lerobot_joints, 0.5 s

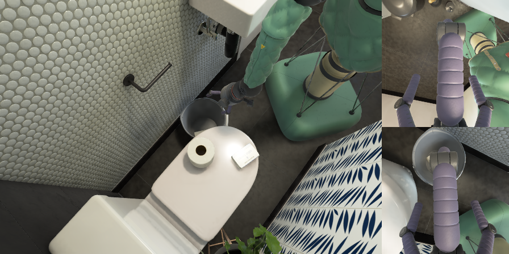R joints 75 29 64 57 -103 27 110, 89 -641 534, -29 -33 -90, -95 -1 31, 102. L joints -8 3 17 109 -24 56 23, 430 180 994, 0 0 -100, 0 -100 0, 102. Torso joints 161. Camera 493 -793 1460, -32 0 -95, 21 98 -7
{"right_j1.pos": 74.6, "right_j2.pos": 29.3, "right_j3.pos": 64.1, "right_j4.pos": 57.0, "right_j5.pos": -102.6, "right_j6.pos": 26.7, "right_j7.pos": 110.4, "right_grip.pos": 100, "left_j1.pos": -8.2, "left_j2.pos": 3.5, "left_j3.pos": 17.0, "left_j4.pos": 109.2, "left_j5.pos": -24.3, "left_j6.pos": 55.8, "left_j7.pos": 23.0, "left_grip.pos": 100, "t1.pos": 160.6}

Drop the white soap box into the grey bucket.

{"right_j1.pos": 64.6, "right_j2.pos": 31.5, "right_j3.pos": 44.4, "right_j4.pos": 72.5, "right_j5.pos": -67.0, "right_j6.pos": 23.1, "right_j7.pos": 90.0, "right_grip.pos": 100, "left_j1.pos": -8.2, "left_j2.pos": 3.4, "left_j3.pos": 17.0, "left_j4.pos": 109.2, "left_j5.pos": -24.3, "left_j6.pos": 55.8, "left_j7.pos": 23.0, "left_grip.pos": 100, "t1.pos": 160.5}
